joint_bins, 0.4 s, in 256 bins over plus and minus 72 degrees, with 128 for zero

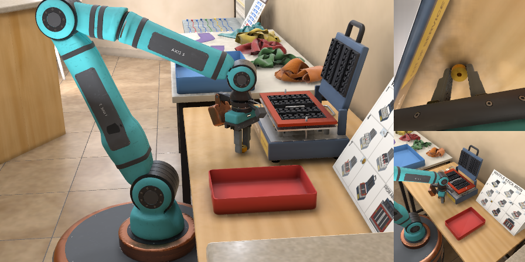R joints -15 -28 142 0 66 -144, 328 74 20, 0 0 -100, -35 -94 0, 27. Camera 764 -1367 639, -35 87 -35, 93 36 -3

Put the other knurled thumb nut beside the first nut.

128 128 128 128 128 128 0
